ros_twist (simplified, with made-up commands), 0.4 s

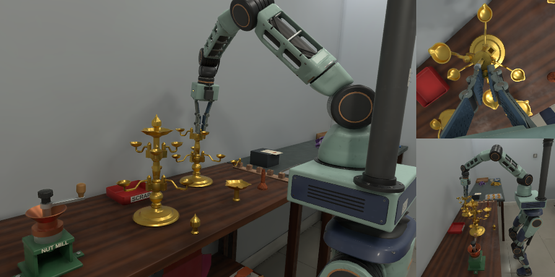R 619 -70 237, 15 -4 -99, -40 -92 -2, 11. Base. Camera -216 786 413, 67 -72 -18, -73 -68 3

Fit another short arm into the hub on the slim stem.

twist: {linear: {x: 0.008, y: 0.013, z: -0.002}, angular: {x: 0.00, y: 0.00, z: -0.51}}
gripper: {position: 0.000}
cmd_vel: {linear: {x: 0.000, y: 0.000}, angular: {z: 0.000}}
